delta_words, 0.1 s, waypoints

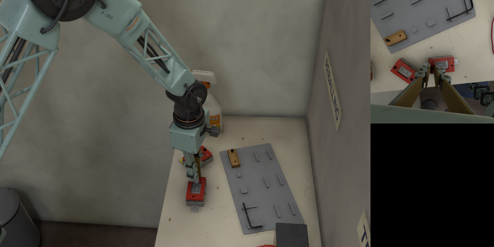R -56 998 848, 0 100 0, -38 0 -93, 14. Camera 1059, -6 67 74, 100 9 0

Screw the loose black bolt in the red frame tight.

R down 2 ccw 17 close 14
